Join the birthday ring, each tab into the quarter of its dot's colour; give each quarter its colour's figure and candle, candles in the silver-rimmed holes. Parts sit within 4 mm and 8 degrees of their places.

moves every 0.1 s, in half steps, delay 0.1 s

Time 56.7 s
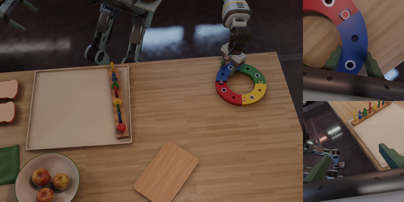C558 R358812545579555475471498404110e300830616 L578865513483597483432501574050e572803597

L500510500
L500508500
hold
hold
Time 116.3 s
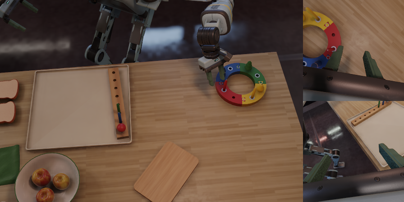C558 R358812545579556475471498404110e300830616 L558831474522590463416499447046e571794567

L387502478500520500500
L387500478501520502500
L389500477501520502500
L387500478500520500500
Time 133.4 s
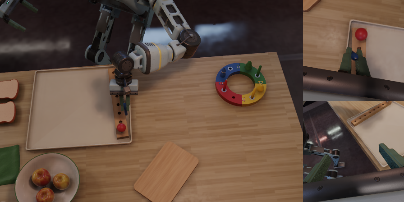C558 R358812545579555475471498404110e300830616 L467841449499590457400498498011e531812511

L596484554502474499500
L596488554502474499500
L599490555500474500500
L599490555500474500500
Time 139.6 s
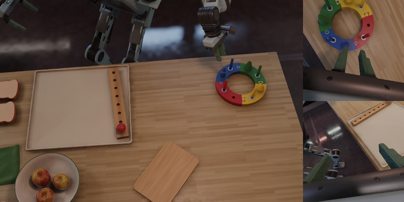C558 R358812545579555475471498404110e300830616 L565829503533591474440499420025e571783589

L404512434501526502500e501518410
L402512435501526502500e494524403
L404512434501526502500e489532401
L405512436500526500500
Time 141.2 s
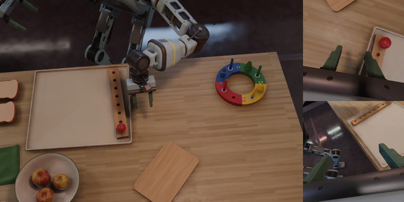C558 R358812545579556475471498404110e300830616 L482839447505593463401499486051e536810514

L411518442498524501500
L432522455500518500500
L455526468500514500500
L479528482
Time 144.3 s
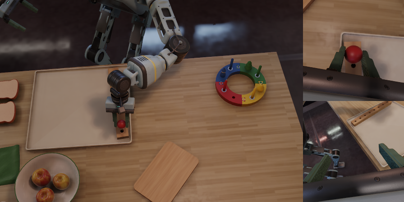C558 R358812545579555475471498404110e300830616 L462849434497593462400499506036e517816505

L581476526500486500500
L595484532501482502500
L602490535501482502500
L602492535502482499500
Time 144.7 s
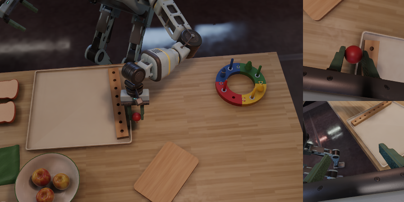C558 R358812545579555475471498404110e300830616 L479844439501592462400499494036e530813511

L604494534502482499500
L602496535500482500500
L604496534500482500500
L602498535500482500500
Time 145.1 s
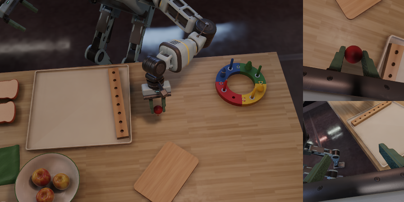C558 R358812545579555475471498404110e300830616 L502843447506592462402499481036e546810522

L602498535500482500500
L604498534500482500500
L604500534502482499500
L603502537502482499500
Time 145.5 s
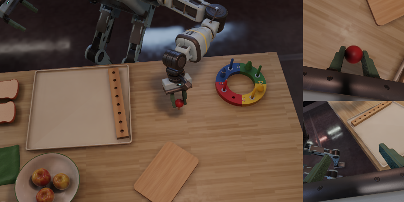C558 R358812545579555475471498404110e300830616 L524843455511592463405499468036e559802536

L602502535500482500500
L602500535500482500500e529468564
L604502536500482500500e523472563
L602504535500482500500
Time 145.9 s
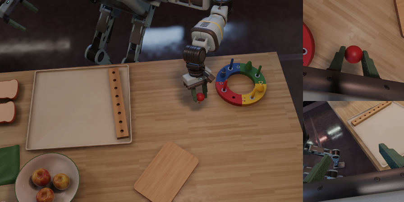C558 R358812545579555475471498404110e300830616 L546843462516592465410499455036e566794550

L603508537502480499500
L602508535500480500500
L601512533500482500500
L596516534499484498500
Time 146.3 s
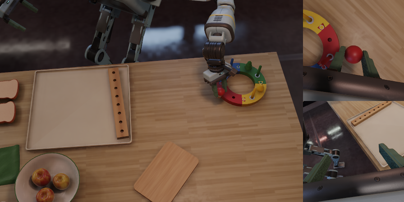C558 R358812545579555475471498404110e300830616 L568845470521592468418499443036e569788561

L577524528499486498500
L555528520500490500500e503502514
L528528510
L510526501
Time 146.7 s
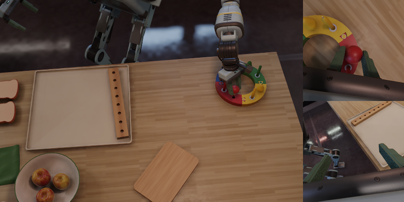C558 R358812545579555475471498404110e300830616 L583850475523592470423499436036e570786567

L500516500
hold
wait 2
L500502500
L500508500
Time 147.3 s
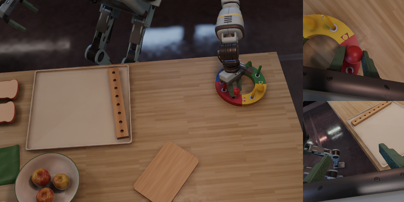C558 R358812545579555475471498404110e300830616 L584853475524592470423499436036e570786567

L498510501
L498512501
L500512500
L500512500
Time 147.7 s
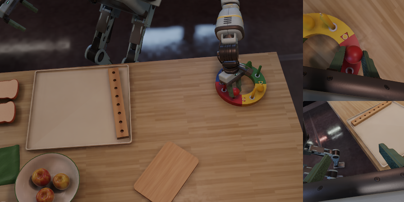C558 R358812545579555475471498404110e300830616 L584855475524592470423499436036e570786566

L500510500
L500510500
L500512500
L500512500
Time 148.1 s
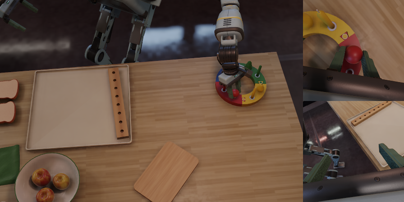C558 R358812545579555475471498404110e300830616 L584857475524592470423499436036e570787566

L500510500
L500510500
L500510500
hold
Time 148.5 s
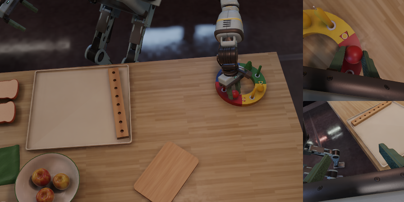C558 R358812545579555475471498404110e300830616 L584859475524592470423499436036e570787565

hold
L500506500
L500502500500500500514
L500500500
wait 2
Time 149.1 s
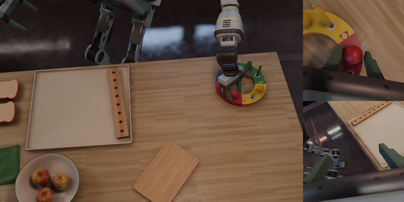C558 R358812545579556475471498404110e300830616 L584859475524592470423499436050e570787565

L500498500
L500488500
L500470500
L500444500e502498512
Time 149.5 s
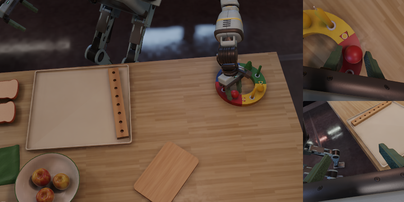C558 R358812545579555475471498404110e300830616 L584858475524592470423499436050e570786566

L500422500
L501414511
L503418526
L504428553
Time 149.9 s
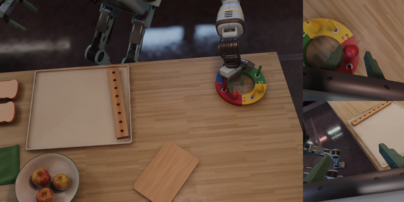C558 R358812545579555475471498404110e300830616 L584843476524592469423499436050e571784569

L505440575e501476575
L506454586e497480586
L504468582e493482582
L503480563e493488561
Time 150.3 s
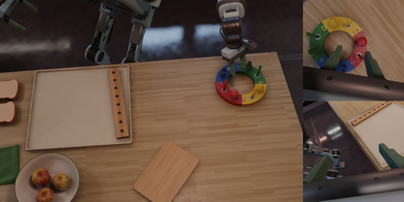C558 R358812545579555475471498404110e300830616 L585829491524592469423499436050e570779584

L502488537
L502494515
hold
hold
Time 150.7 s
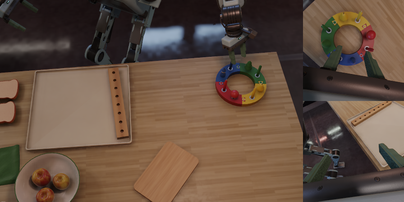C558 R358812545579555475471498404110e300830616 L585826500524592469423499436050e569777593

hold
hold
hold
hold
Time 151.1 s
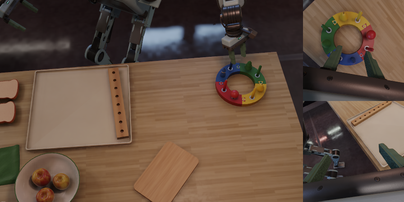C558 R358812545579555475471498404110e300830616 L585826500524592470423499436050e569777593

hold
hold
hold
hold
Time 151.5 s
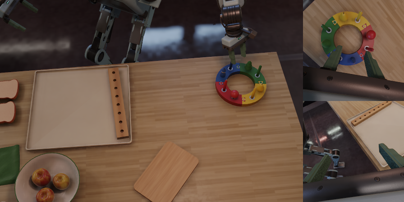C558 R358812545579555475471498404110e300830616 L585826500524592470423499436050e569777593

done
